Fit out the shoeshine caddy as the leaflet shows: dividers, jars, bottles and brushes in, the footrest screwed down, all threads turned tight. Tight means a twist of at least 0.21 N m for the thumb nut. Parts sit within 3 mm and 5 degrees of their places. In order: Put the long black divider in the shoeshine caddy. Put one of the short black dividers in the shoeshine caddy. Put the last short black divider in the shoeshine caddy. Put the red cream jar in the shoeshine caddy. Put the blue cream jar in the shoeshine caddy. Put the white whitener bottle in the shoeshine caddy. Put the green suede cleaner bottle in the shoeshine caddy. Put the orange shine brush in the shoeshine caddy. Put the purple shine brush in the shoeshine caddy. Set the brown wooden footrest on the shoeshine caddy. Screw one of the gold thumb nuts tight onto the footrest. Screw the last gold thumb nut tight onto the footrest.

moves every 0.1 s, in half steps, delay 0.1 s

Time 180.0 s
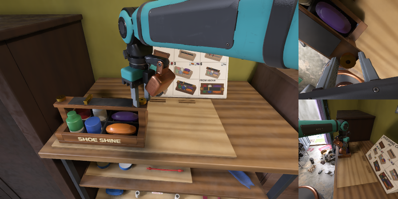C534 R493574356500600500568500573041

R500496497500372500500
R501496497500360500500
R501496497500354500500
R502498498500352500500
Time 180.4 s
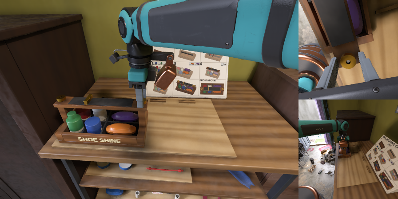C534 R493574356500600500494500600041

R502498498502352500500
R501498498502352501500
R502496496500352500500
R500496497500352500500
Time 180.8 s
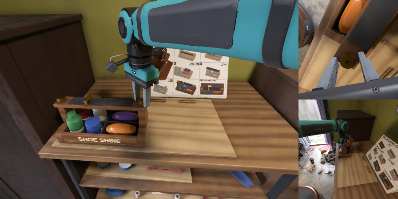C534 R493574356500600500422500562041

R500496497500352500500
R501498497500354500500
R501498498500354500500
R502498498500352500500
